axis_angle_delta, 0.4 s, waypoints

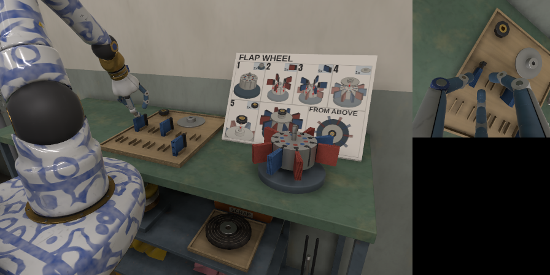R 516 213 92, 41 3 -91, 5 -100 0, 32, tips 0 -24 147, 21 12 147, -21 12 147. Base. Camera -208 -443 411, 80 42 -43, 45 -89 -5

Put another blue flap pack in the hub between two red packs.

position: 0.0 0.1 -2.1; rotation: -0.40 0.59 -0.70 0.7; gripper: 3.1; thumb: 0.0 0.1 0.0; index: -0.1 0.0 0.0; middle: 0.1 -0.1 0.0
base: 0.0 0.0 0.0
